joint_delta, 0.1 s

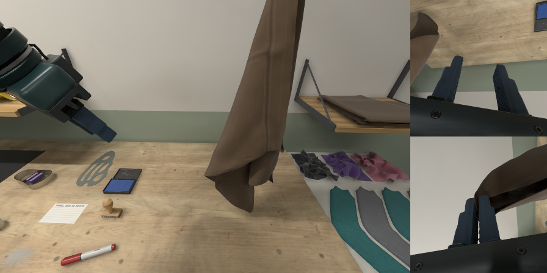R joints 155 30 -95 83 -86 88 142, 457 -141 1350, 87 -1 -49, -49 -1 -87, 4. L joints 133 62 -90 125 111 -85 37, 371 185 1067, 43 -24 -87, 51 86 1, 40. Torso joints 505. Base. Head 0 32. Camera 119 0 1209, 85 0 -52, 0 -100 0

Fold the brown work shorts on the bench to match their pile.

R487505527503435480502502 L500501500501500500500500
